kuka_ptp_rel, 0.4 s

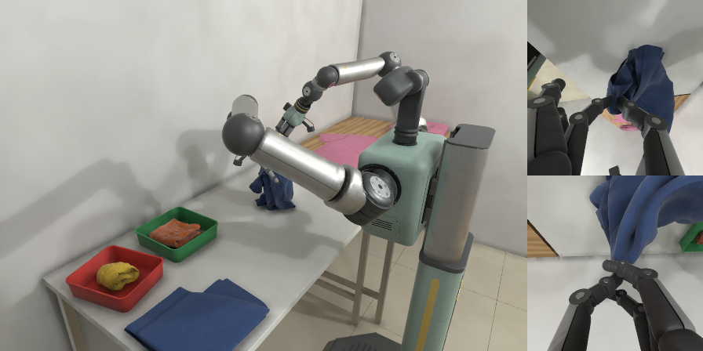R joints 147 34 -118 116 -67 11 77, 570 -155 303, 55 3 -84, -5 100 0, 0, tips 0 2 142, 23 -8 141, 0 17 150, -23 -12 140. L joints 128 36 -112 102 -51 47 -27, 500 46 249, -14 -51 -85, 94 -34 5, 0, tips 0 9 146, 23 -78 145, 0 -8 149, -23 -85 143. Torso joints 618. Base. Camera -181 1050 764, 52 -75 -41, -82 -57 0

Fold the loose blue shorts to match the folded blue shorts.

R: PTP_REL {A1 -1.65, A2 2.16, A3 -0.41, A4 2.97, A5 1.69, A6 -3.04, A7 -1.37}
L: PTP_REL {A1 5.78, A2 -6.56, A3 -3.58, A4 -4.37, A5 -4.17, A6 5.04, A7 -10.50}
